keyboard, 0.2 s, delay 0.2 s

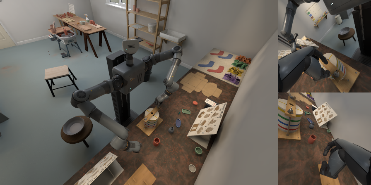R 3 916 296, 1 100 1, 100 -1 8, 7, tips 17 30 108, 25 63 109, 6 44 75, -13 40 66. L 216 852 680, 0 100 -1, 89 1 46, 11, tips 17 -28 124, 25 -65 125, 6 -44 75, -13 -40 67. Base. Camera 1859, 3 72 69, 100 -4 0

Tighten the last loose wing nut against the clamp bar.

L> d1 f11 w1
